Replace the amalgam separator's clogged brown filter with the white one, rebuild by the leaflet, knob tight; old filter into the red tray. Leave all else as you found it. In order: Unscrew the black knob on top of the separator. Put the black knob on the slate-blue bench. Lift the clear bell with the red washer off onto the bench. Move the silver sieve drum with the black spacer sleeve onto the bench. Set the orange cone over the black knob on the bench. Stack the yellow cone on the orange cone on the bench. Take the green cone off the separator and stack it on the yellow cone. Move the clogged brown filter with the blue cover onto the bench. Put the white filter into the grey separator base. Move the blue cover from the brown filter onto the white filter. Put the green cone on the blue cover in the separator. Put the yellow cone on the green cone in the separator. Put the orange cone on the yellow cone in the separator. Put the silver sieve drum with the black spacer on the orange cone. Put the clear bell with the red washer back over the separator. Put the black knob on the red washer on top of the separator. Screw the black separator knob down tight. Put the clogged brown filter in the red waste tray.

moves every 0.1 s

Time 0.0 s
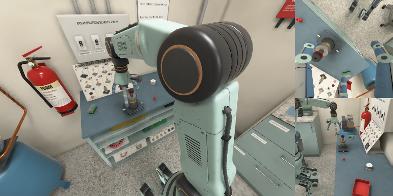C542 R471590358501600500425500433142t500418647i571541647m429541647e521515287 E458542

hold
E510501
E535505
E567509
E592512
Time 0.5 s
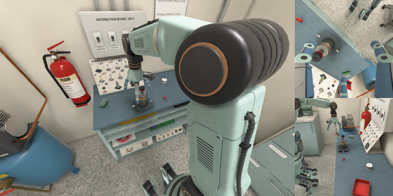C543 R494590361501600500415500447142t500418647i571541647m429541647e531515283 E468543

E600513
E586512
E555508
hold
hold
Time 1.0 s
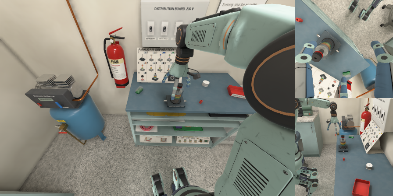C546 R541589356501600500402500480142t500418647i571541647m429541647e548514270 E488546

hold
hold
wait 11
R492499498500513500500t500505500i495497500m505497500
R483499495500529500500t500512500i490494500m510494500
R475498492500542500500t500511500i490494500m510494500
